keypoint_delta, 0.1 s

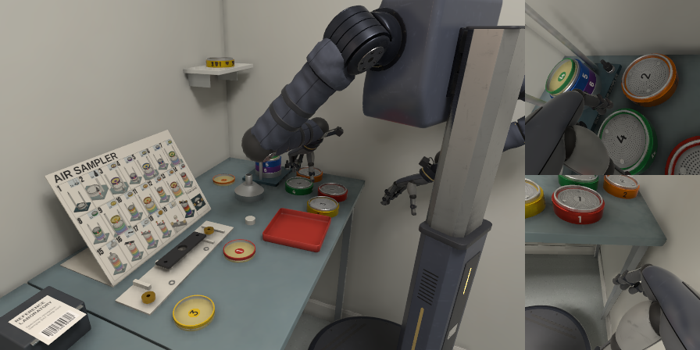R 477 584 1066, -25 93 -28, -59 8 81, 96, tips 15 -12 123, 21 106 124, 4 106 125, -13 107 122, -28 104 102. L 151 504 1179, 2 100 -4, 42 -5 -90, 96, tips 15 12 123, 24 -106 124, 7 -106 125, -10 -40 66, -21 -39 59. Camera 572, 0 40 92, 100 1 0

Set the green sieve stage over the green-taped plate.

R500500500t500500500i500500500m500500500r500500500 L501504498501501502502500502t500499500i500501500m500500500r500500500l501500500
